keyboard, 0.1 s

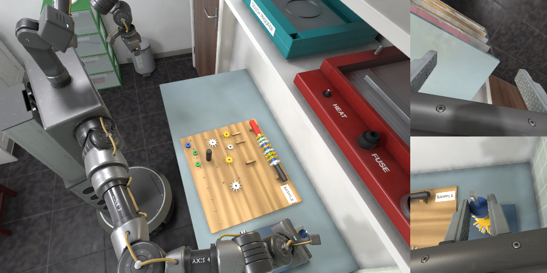R 310 747 132, 70 64 32, 42 0 -91, 25. L -320 683 887, 0 100 0, -54 0 84, 110. Base. Camera 1017, 1 83 55, 100 -1 0

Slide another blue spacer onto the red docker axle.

R> d1 f14 x25
